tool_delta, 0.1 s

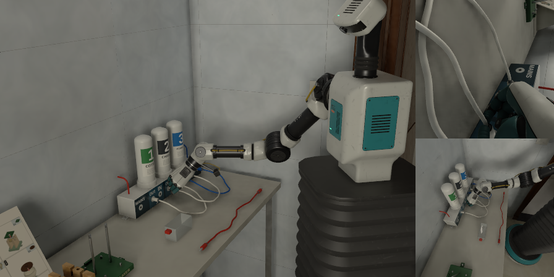R -174 795 1626, -48 76 44, -49 18 -85, 0, tips 18 36 105, 19 55 108, 7 44 67, -10 41 60, -21 40 54. Base. Camera 1646, -1 33 95, 100 4 0

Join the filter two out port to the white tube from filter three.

R488498503500500500501t499501500i500498500m500500502r500500502l500499502 B500500500
